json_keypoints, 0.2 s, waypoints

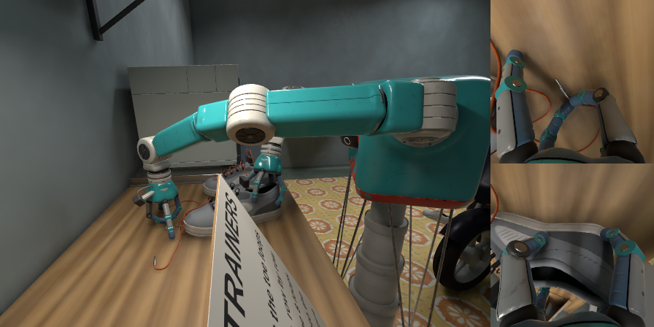R 370 195 55, 8 39 -92, -99 15 -3, 86, tips 0 -54 124, 60 0 123, 0 46 123, -58 0 124. L 623 315 5, 0 2 -100, 69 72 1, 0, tips 0 4 113, 85 0 117, 0 -5 112, -88 0 115. Base. Camera 207 803 364, 31 -90 -30, -95 -32 -3
{"right": {"points": [359.9, 147.9, 165.4, 422.2, 186.9, 56.8, 317.5, 202.2, 53.8], "thumb": [0.0, -53.7, 123.7], "index": [59.8, 0.0, 123.2], "middle": [0.0, 45.6, 123.1], "ring": [-57.6, 0.0, 123.7]}, "left": {"points": [623.3, 312.5, 125.3, 629.9, 321.8, 5.4, 616.1, 307.3, 5.2], "thumb": [0.0, 4.5, 112.9], "index": [85.2, 0.0, 116.8], "middle": [0.0, -5.3, 112.5], "ring": [-88.0, 0.0, 115.2]}, "base": [0.0, 0.0, 0.000]}

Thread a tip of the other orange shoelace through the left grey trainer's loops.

{"right": {"points": [360.6, 147.5, 164.6, 414.9, 188.4, 55.8, 324.8, 201.4, 53.8], "thumb": [1.0, -22.7, 119.7], "index": [8.2, 3.0, 112.7], "middle": [12.0, 1.6, 106.1], "ring": [-23.6, 3.0, 120.7]}, "left": {"points": [623.3, 312.6, 138.9, 629.8, 321.9, 19.1, 616.0, 307.5, 18.8], "thumb": [0.0, -14.8, 92.8], "index": [79.2, 0.0, 119.8], "middle": [0.0, 21.4, 82.8], "ring": [-82.0, 0.0, 119.2]}, "base": [0.2, 0.0, 0.000]}
